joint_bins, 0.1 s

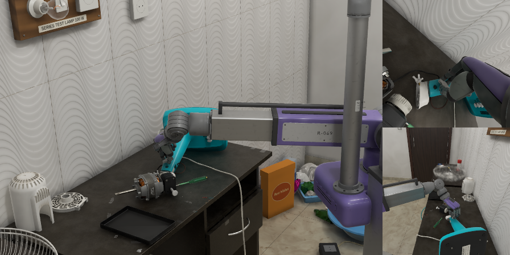R joints -76 93 169 -44 -75 53, 347 657 70, 23 -16 -96, 90 40 15, 7, tips 16 36 121, 24 58 122, 7 57 123, -9 31 76, -17 31 68. Torso joints 468. Camera -1461 875 898, 92 -16 -37, -19 -98 -5

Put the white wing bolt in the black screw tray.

135 130 123 156 141 75 0 128 128 128 128 127 128 128 127 128 128 128 127 128 128 127 128
